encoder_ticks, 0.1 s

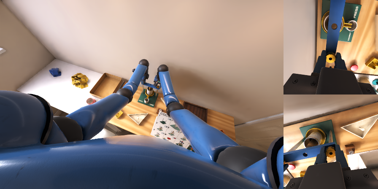R joints -15 36 61 0 -97 31, 623 -65 225, 0 0 -100, -27 -96 0, 26. L joints -13 43 50 0 -92 -93, 656 81 226, 0 0 -100, -96 28 0, 26. Torso joints 833. Base. Camera 96 10 962, 49 8 -87, 15 -99 0
1872,2458,2745,2049,944,2401,26,1898,2532,2612,2047,1001,990,26,833,0,0,2048

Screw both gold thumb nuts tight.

1872,2459,2742,2048,946,2678,14,1898,2534,2607,2048,1004,759,14,833,0,0,2048
